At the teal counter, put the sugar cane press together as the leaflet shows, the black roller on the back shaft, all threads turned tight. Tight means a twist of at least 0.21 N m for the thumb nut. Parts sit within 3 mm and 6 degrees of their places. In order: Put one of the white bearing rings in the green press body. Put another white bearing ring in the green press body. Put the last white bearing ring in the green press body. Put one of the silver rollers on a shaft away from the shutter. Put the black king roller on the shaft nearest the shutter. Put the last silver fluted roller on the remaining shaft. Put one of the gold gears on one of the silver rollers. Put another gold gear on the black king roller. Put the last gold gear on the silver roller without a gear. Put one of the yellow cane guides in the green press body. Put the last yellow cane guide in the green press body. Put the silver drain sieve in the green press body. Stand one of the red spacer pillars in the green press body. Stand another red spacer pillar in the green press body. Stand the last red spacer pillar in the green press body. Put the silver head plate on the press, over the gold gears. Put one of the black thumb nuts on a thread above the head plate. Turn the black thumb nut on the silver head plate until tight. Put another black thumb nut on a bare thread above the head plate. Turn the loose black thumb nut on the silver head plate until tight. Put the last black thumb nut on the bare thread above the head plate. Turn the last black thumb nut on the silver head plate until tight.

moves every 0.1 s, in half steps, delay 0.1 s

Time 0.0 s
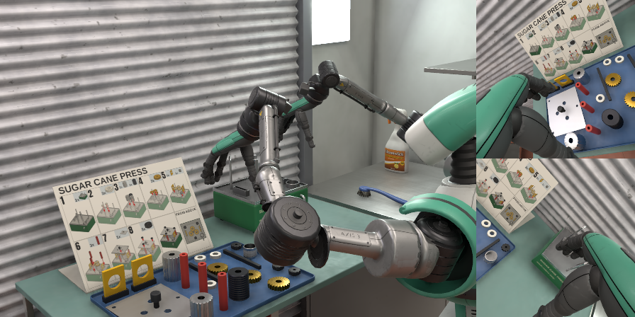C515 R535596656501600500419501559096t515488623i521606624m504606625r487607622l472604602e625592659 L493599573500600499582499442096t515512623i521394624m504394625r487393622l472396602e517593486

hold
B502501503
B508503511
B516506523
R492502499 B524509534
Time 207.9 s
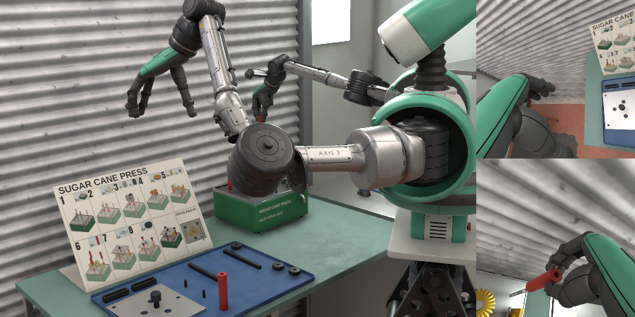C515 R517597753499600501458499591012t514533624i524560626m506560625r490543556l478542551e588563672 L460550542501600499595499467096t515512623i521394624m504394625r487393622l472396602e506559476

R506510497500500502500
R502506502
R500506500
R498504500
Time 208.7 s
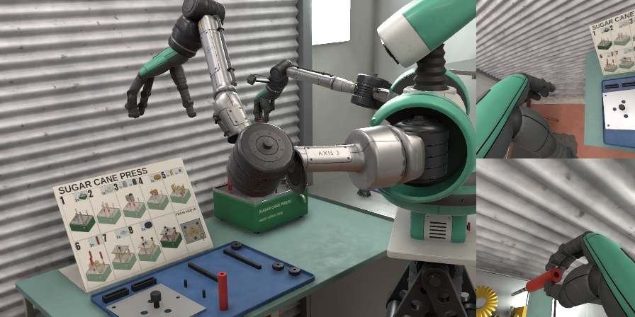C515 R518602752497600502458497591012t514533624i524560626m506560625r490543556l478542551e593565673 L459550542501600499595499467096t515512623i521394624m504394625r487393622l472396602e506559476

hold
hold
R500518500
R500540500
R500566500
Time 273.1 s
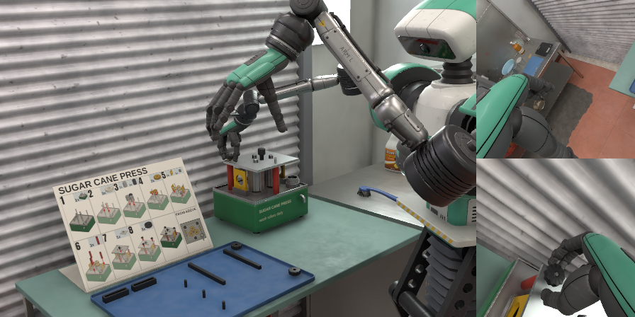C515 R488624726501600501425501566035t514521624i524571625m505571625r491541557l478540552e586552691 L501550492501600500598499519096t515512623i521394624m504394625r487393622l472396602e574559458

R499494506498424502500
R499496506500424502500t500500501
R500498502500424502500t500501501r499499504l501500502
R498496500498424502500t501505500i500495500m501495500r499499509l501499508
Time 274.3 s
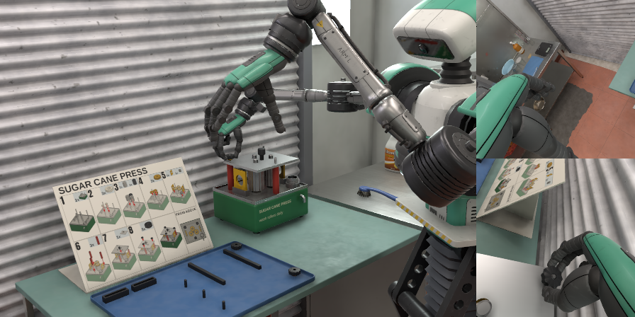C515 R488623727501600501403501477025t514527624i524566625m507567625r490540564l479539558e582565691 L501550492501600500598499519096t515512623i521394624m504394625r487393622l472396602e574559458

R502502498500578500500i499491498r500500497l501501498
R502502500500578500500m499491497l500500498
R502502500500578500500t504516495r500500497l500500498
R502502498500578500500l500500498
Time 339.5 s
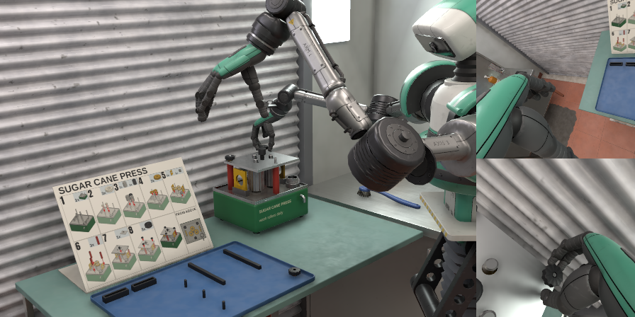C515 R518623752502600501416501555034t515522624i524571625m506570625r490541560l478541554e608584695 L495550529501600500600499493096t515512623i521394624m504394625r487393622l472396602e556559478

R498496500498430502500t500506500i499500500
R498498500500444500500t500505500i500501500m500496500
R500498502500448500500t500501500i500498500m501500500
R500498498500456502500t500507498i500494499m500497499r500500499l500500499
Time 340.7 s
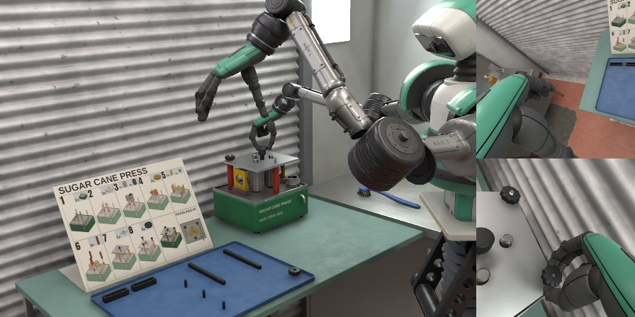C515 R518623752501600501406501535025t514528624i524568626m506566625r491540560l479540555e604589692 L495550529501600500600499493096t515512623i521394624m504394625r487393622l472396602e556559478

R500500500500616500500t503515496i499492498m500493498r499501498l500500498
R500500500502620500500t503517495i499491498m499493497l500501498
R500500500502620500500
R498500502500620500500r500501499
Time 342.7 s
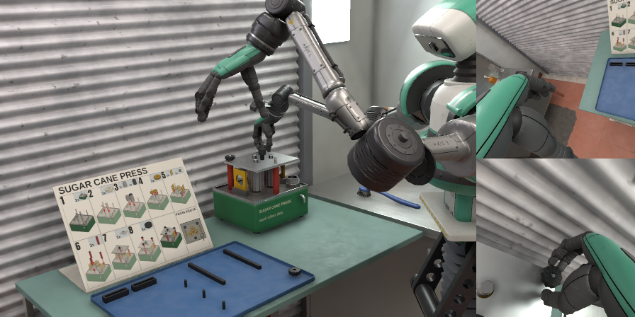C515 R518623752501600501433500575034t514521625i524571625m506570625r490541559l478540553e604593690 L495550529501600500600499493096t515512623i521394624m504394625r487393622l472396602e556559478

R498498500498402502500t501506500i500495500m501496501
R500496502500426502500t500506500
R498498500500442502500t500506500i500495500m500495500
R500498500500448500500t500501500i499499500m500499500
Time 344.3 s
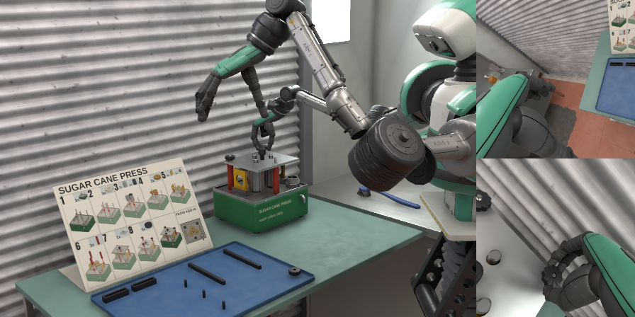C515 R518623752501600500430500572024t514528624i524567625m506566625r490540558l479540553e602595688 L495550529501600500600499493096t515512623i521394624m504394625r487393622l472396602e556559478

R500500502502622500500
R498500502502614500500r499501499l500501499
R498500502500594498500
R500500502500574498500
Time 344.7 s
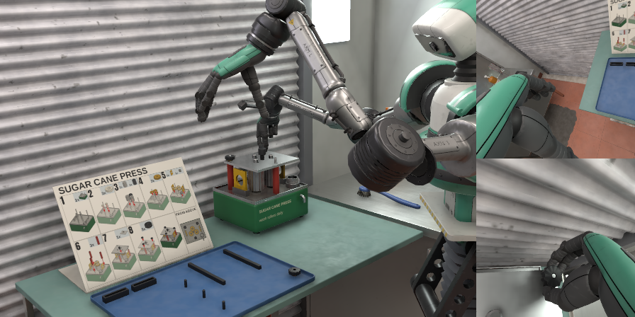C515 R518623752499600501495499600024t514527624i524566625m506565625r490541557l479541551e591593683 L495550529501600500600499493096t515512623i521394624m504394625r487393622l472396602e556559478

R501500504500562498500t504518495r500502499l500501500
R501498504502552498500t503512497i499495499m500496499r500501500
R502498502502532498500t501503500i500499500m500499500r500499500l500499500
Rt501500500i500501500m500501500r500499500l500499500
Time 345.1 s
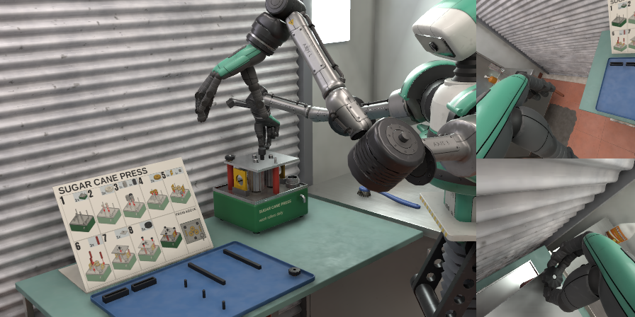C515 R518623752500600501542499591025t513526624i524566625m506565625r490542556l478542551e575579677 L495550529501600500600499493096t515512623i521394624m504394625r487393622l472396602e556559478

Rt501499500i500502500m500502500
Rt501499500i500503500m500503500
Rt501499500i500504500m500503500
Rt501498500m500503500
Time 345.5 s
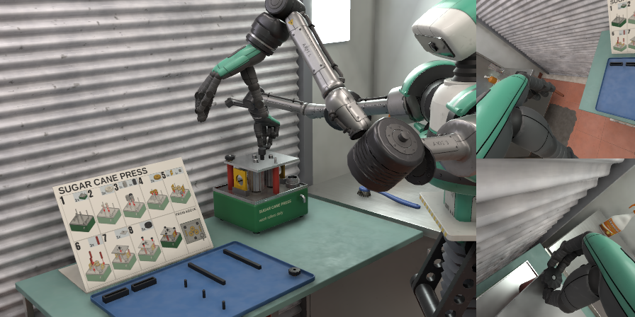C515 R518623753500600501544499590030t512523625i524568625m506568625r490541556l478541551e575578677 L495550529501600500600499493096t515512623i521394624m504394625r487393622l472396602e556559478

Rt501498499i500502500
hold
R498500500498484500500m500501500r500500503l501499502
R500500498498462500500t501501500r500499503l501499505
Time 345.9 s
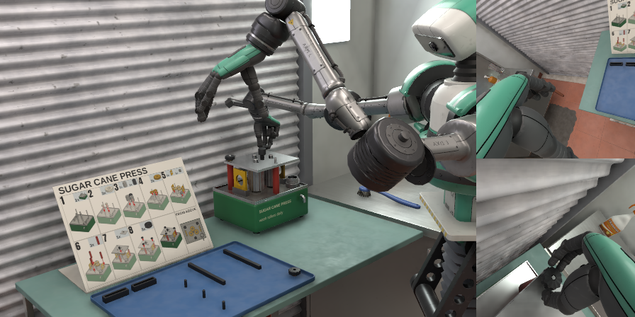C515 R518623752500600501544499590034t513521624i524571625m506570625r490541556l478541551e576580677 L495550529501600500600499493096t515512623i521394624m504394625r487393622l472396602e556559478

R502500500500446500500m500501500r500499507l501499505
R504500499500440500500
R502500500500422500500r500499504
R502500500500404500500t501500500r500500502l500500502
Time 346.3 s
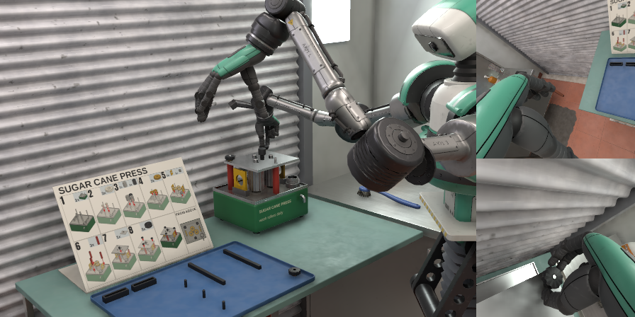C515 R518623752501600501507499600034t514522624i524571625m506571625r490540563l479540556e589593682 L495550529501600500600499493096t515512623i521394624m504394625r487393622l472396602e556559478

R502498502500392500500r500500502
R502496502498388500500
R502498502498388500500r500500502l500500502
R500498502498390502500t500502500i500498500m500498500
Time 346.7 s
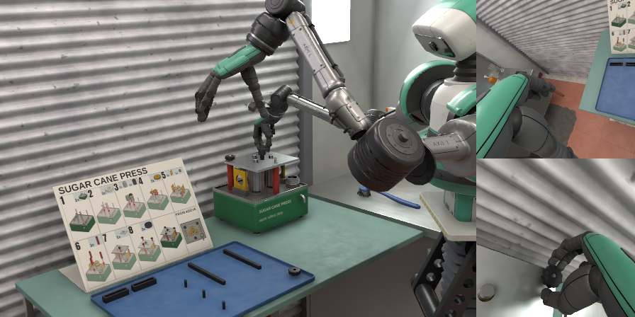C515 R518623752502600501437500578034t515522624i524571625m506571625r490540565l478540558e602595688 L495550529501600500600499493096t515512623i521394624m504394625r487393622l472396602e556559478

R498498502498398502500t500504500i500495500m500495500l501499501
R498498502498408502500t500504500
R500500500498426502500t500504500i500499500m500495500
R500498500498458502500t500501500i500501500m501500500
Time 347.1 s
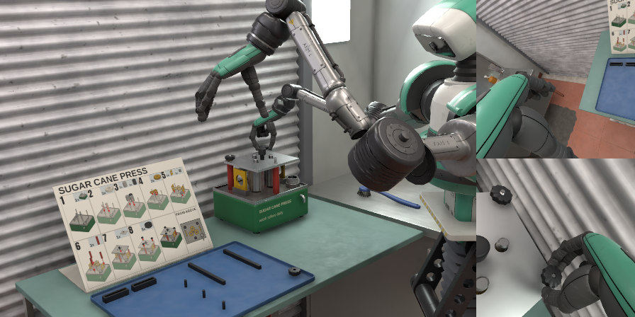C515 R518623753501600501402501521028t515525624i524568626m506567625r490540566l479539559e597586690 L495550529501600500600499493096t515512623i521394624m504394625r487393622l472396602e556559478

R502498500500498500500t500504499i499495499m500498499r500500499
R502500500500544500500t501511497i499492498m500495497r500500497l500500498
R502500500500578500500t501509498i499494498m500495498
R502500498500598500500t501509498i499494499r500500497l501500497
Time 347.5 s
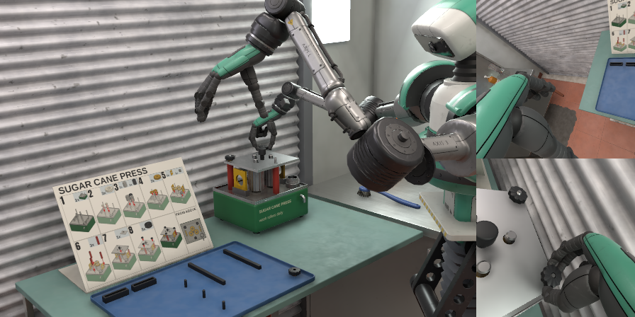C515 R518623753501600501402501521026t515526624i524567626m506566625r490540565l479539559e598588690 L494550529501600500600499493096t515512623i521394624m504394625r487393622l472396602e556559478

R500500498500606500500t502510498i499493499m500495499r500500497
R500500498500610500500t502512497i499492498m500494498r500500497l501501497
R500500498500612500500t502514497i499491498m499493498r500500497
R498500498500612500500t502515496r500500497l500500498
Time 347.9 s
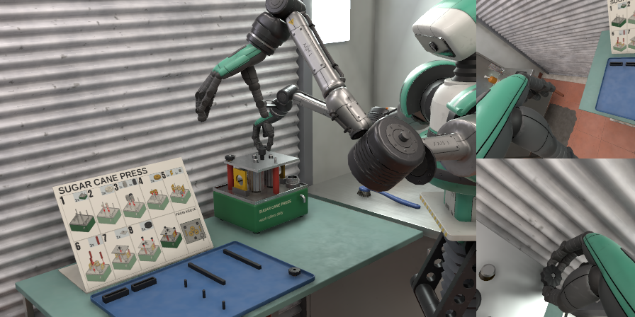C515 R518623752501600500448500585025t515527624i524567625m506566625r490540561l479539555e599595687 L495550529501600500600499493096t515512623i521394624m504394625r487393622l472396602e556559478

R498500498502610500500t502516496i499490498m499492498r500500497l500500498
R498500498502594500500t503517496m500493498l500500498
R498500498500576498500
R496500501500564498500t505517495i498492497r500501499l500501499
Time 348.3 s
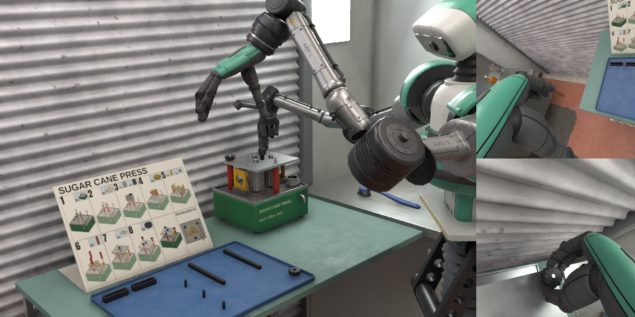C515 R518623752500600501509499600024t513526624i525566626m505564625r491540558l479540553e587591682 L495550529501600500600499493096t515512623i521394624m504394625r487393622l472396602e556559478

R498500498500554498500t503512497i499495498m500496498
R498498498500532500500t501503500i500499500m500499500r500500501l500500501
R498498498500504500500t501499500i500501500m500501500r500499501l500499501
R498500500500474498500t501498500i500501500m500501500
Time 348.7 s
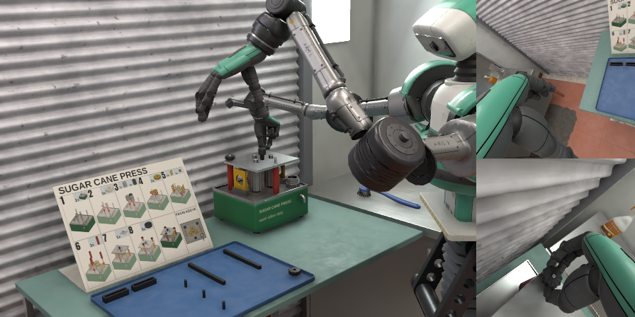C515 R518623752500600501544499590026t512525624i525566626m506565625r491540558l479540552e576580677 L495550529501600500600499493096t515512623i521394624m504394625r487393622l472396602e556559478

R500502500498450498500t501498500i500502500m500501500
R502500500498440500500t501498500i500503500m500502500
R502500500500426500500t500497500i500503500m500503500
R502498500500408500500t500498500i500504500m500504500r500500501l500500501
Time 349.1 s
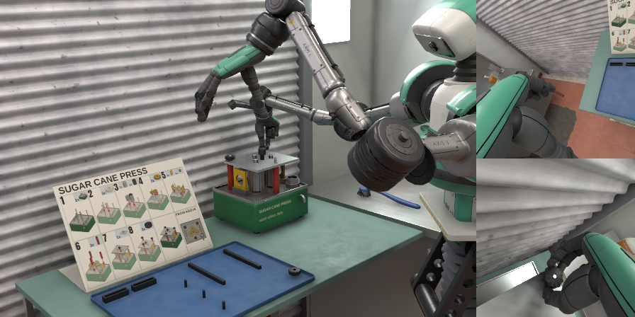C515 R518623752500600501512499599030t513523624i525569626m506568625r491539559l479539553e588592682 L495550529501600500600499493096t515512623i521394624m504394625r487393622l472396602e556559478

R502498502498392500500t501500500r500500502l500500503
R502498502498388500500i499501500r499501505
R500498502498388500500t502501500
R500498502498388500500i499498500m501499500r500501505l501500504
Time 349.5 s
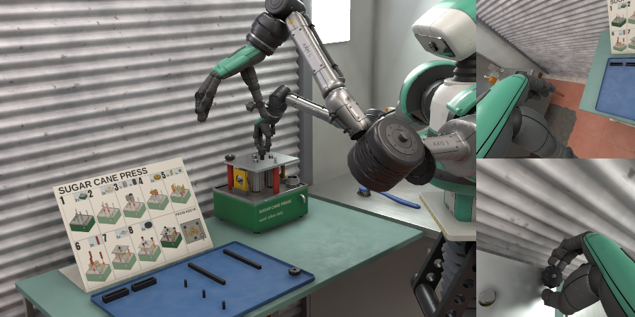C515 R518623752501600501442500582034t514522624i524572626m506571625r490540562l478539556e602595688 L495550529501600500600499493096t515512623i521394624m504394625r487393622l472396602e556559478

R500498502498394502500t501505500i500494500m501495500
R498498502498404502500r500500502
R498498502498416502500i500494500m500495500l500500501
R500498500498446502500t500501500i500500499m500500499
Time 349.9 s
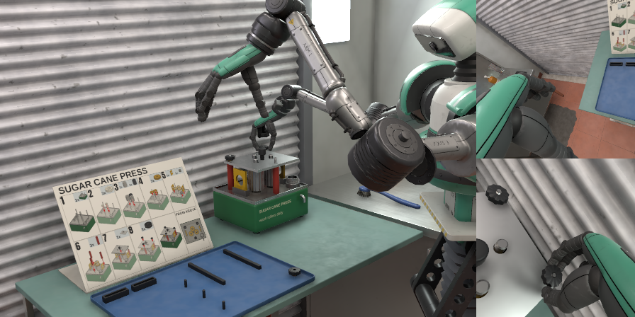C515 R518623753502600501403501525027t515526624i524569626m507567626r490540566l479539559e597587690 L495550529501600500600499493096t515512623i521394624m504394625r487393622l472396602e556559478

R502498498498484502500t500505499i499495499m500497499
R502500498500534500500t501512497i499492498m500495498r500500497l500500498
R502500498500570500500t501517495i499489497m499492497
R502500498500594500500r500500497l501500497
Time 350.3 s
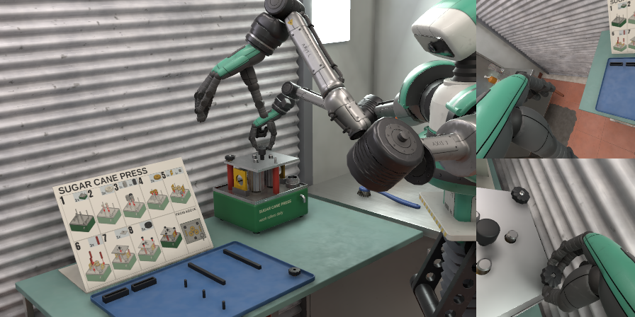C515 R518623753501600501403501524025t514527624i524567626m507566625r490540565l479539558e600590690 L494550529501600500600499493096t515512623i521394624m504394625r487393622l472396602e556559478

R502500498500604500500t503516495i498490497m499492497r500500497l501501497
R500500498500610500500t504516496r500500497
R498500498500612502500r500500497l500500498
R498500498500612500500r500500497l500500498
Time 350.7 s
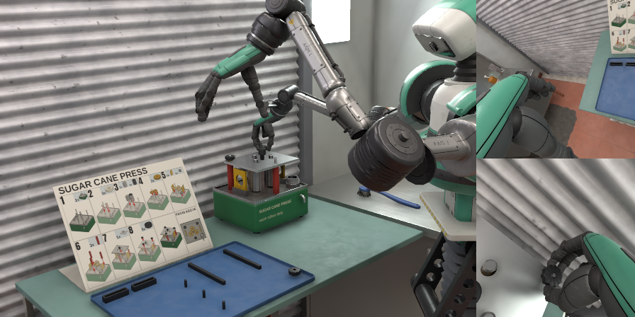C515 R518623752501600500443500582024t514527624i524567625m506565625r490540561l479540555e601595688 L495550529501600500600499493096t515512623i521394624m504394625r487393622l472396602e556559478

R498500498500612500500
R498500498502600498500r500501497l500501498
R498498498502582498500
R498498500500566498500
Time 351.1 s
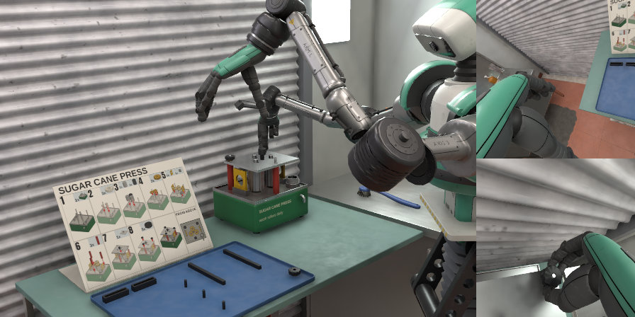C515 R518623752500600501505499600024t514527624i523567625m506565625r490540558l479540553e589592683 L495550529501600500600499493096t515512623i521394624m504394625r487393622l472396602e556559478

R498500500500558500500t503514496i499492498m500495498r500501499l500501499
R498498498500538500500t502506499i500497500m500498500r499500500l501500500
Rt501500500i500501500m500501500r500500501l500500501
R498498500500504498500t501499500i500501500m500501500l500499501
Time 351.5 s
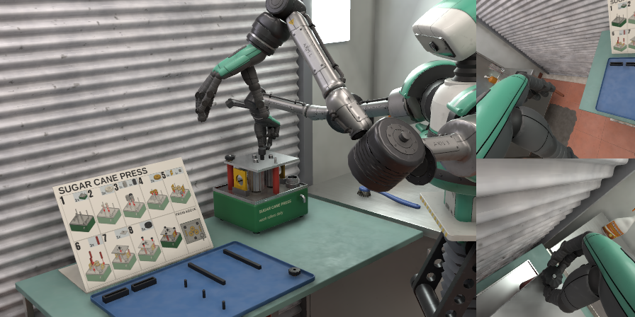C515 R518623752500600501544499590025t513526624i524567626m506566625r490541557l479541552e575579677 L495550529501600500600499493096t515512623i521394624m504394625r487393622l472396602e556559478

Rt501498500i500502500m500501500
Rt501498500i500503500m500502500
R500500498t501498500m500503500
hold
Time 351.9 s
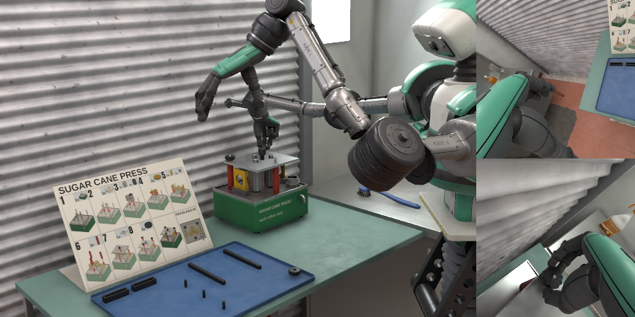C515 R518623752501600501545499590030t513524624i524570626m506568625r490541558l478540553e574578677 L495550529501600500600499493096t515512623i521394624m504394625r487393622l472396602e556559478

Rr500499501l500500501
R500500500500490500500t501499500m500501500r500500502l501498503
R500500502500468500500m501501500r499501504
R502500502500448500500r500501504l501498503
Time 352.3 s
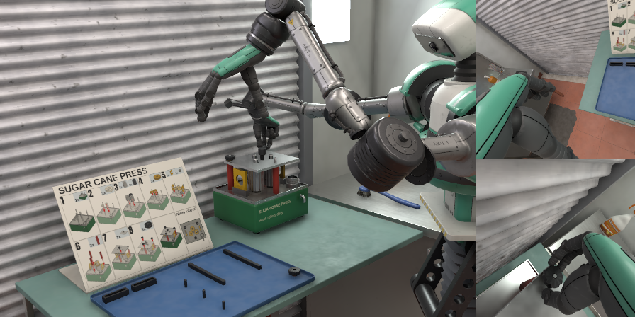C515 R517623752501600501540499592033t514522624i524571626m506570625r490540559l479539554e578583678 L494550529501600500600499493096t515512623i521394624m504394625r487393622l472396602e556559478

R504500501500440500500r500500504l500500502
R504500501498426500500m500501500r500500502l500500502
R502500502498406500500r500500502
R502498502498392500500r500500502l500500502e590522539
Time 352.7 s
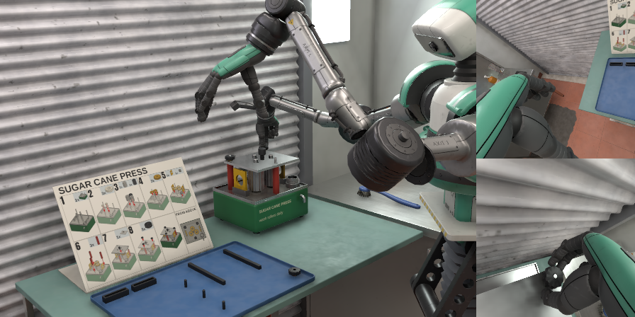C515 R518623752501600501494499600034t515522624i523571626m506571625r490541564l479538557e593594684 L495550529501600500600499493096t515512623i521394624m504394625r487393622l472396602e556559478

R502498502500388500500
R502496502498388500500
R500498502498390502500t500501500i500498500m500499500r500499501l500501501
R500498502498394502500t500505500i500494500m500495500
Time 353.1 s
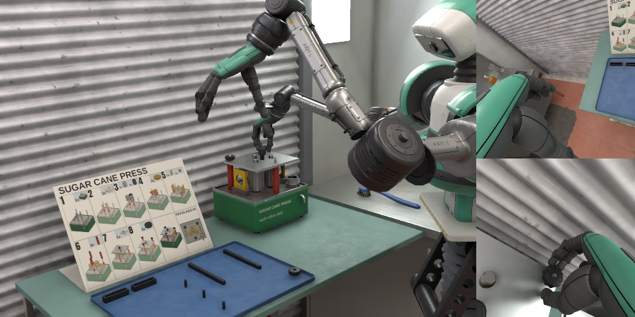C515 R518623752502600501426501567034t515522624i523571626m506571625r490541565l478538559e603593690 L495550529501600500600499493096t515512623i521394624m504394625r487393622l472396602e556559478

R500498502498400502500
R500498502498418502500i500499500m500495500
R500498500498454502500t500504500m500495500
R500498498500498500500t500502500i500495499m500499500
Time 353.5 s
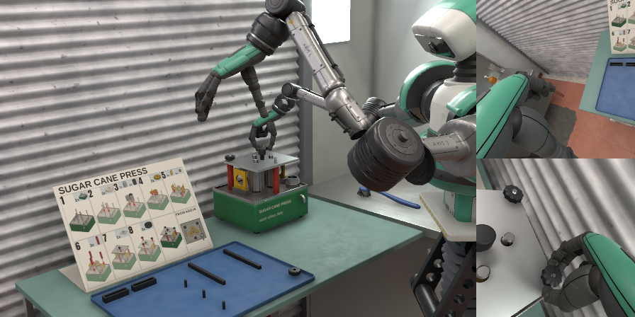C515 R518623753501600501401501511027t515525624i524569626m506566625r490540566l478539560e596584690 L494550529501600500600499493096t515512623i521394624m504394625r487393622l472396602e556559478

R502500498500544500500t501509498i499492498m500497498r500501498l501500498
R502500498500578500500t501513497i499490498m500496498r500500497
R502500498500598502500t502515496m500494498l501501497
R500500498500606502500t503515496i499490498m500493498r500500497
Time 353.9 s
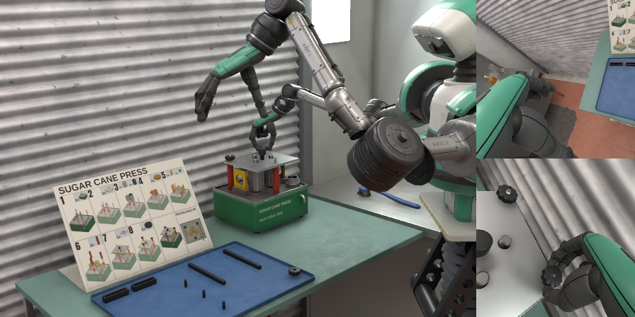C515 R518623752501600501410501544025t514527624i524567626m506566625r490540564l479539558e604592691 L495550529501600500600499493096t515512623i521394624m504394625r487393622l472396602e556559478

R500500498500610502500t503516495i498490497m500493497r500500497l501500498
R498500498500612500500r500500497l500500498
R498500498500614500500r500500497l500500498
R498500498500612500500
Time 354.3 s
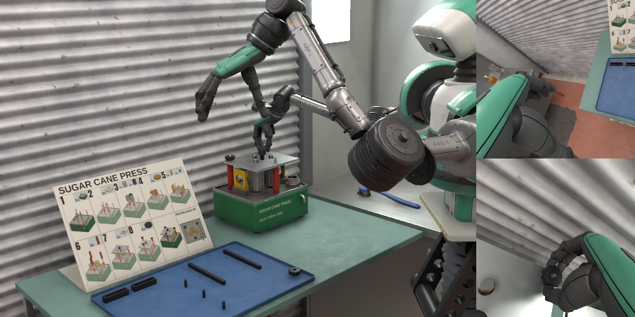C515 R518623752500600501465499594024t514527624i524566626m506566625r491540561l479540555e597594687 L495550529501600500600499493096t515512623i521394624m504394625r487393622l472396602e556559478

R498498498500594500500t504516496r500500497l500501498
R498498498500574498500
R498498500500564498500
R498498498500554498500t503511498i499494499m500496499r500501499l500500499
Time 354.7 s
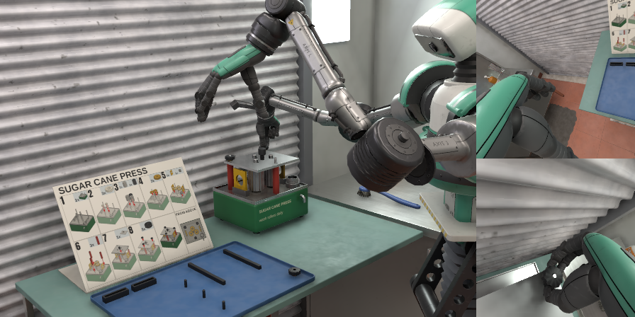C515 R518623752500600501526499597024t513526624i524566625m506565625r491540558l479541553e580585680 L495550529501600500600499493096t515512623i521394624m504394625r487393622l472396602e556559478

R498498498500532500500t501503500i500499500m500499500r500500501l500500501
R498498498500504500500t500499500i500501500m500501500
R500500500500474500500t500498500i500501500m500501500
R500500500500452498500t501498500i500502500m500502500
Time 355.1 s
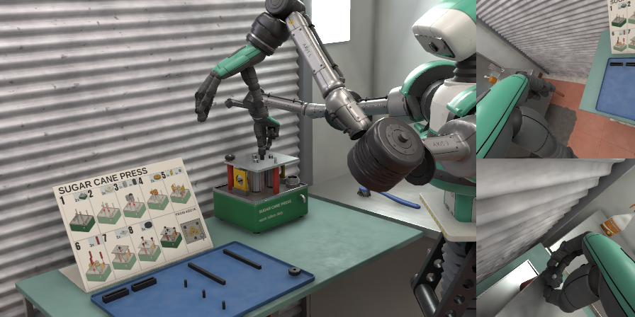C515 R518623752500600501543499590026t512526624i524567626m506567625r491540558l478541553e576579677 L495550529501600500600499493096t515512623i521394624m504394625r487393622l472396602e556559478

R502500500500442498500t501498500i500503500m500502500
R502500500498428500500t500498500
R502500500498410500500m500502500
R502498502498394500500t501499500i500502500r500500503l500500502
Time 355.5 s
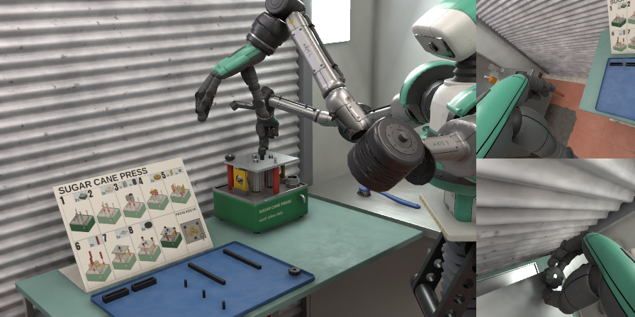C515 R517624752501600501498499600032t513523624i524570626m506569625r491540559l478541554e593593685 L494550529501600500600499493096t515512623i521394624m504394625r487393622l472396602e556559478

R502498502498388500500i500501500r500500504l500500503
R502496502498388500500m500501500r500499503
R500498502498388502500t501500500r500500502
R498498502498392502500t501505500i500494500m500495500r499500504l501498503
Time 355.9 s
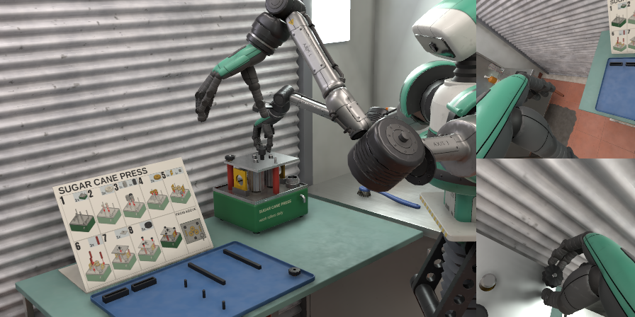C515 R518623752502600501429501570034t514522624i524571626m506571625r491539562l478541556e604593690 L495550529501600500600499493096t515512623i521394624m504394625r487393622l472396602e556559478

R499498504498400502500m500495500
R498498502498414502500i500494500m500495500
R500498500498446502500t500499500i499497499m500499500r500501501l500500501
R500498498498486502500t500506499i499494498m500498499r500501499
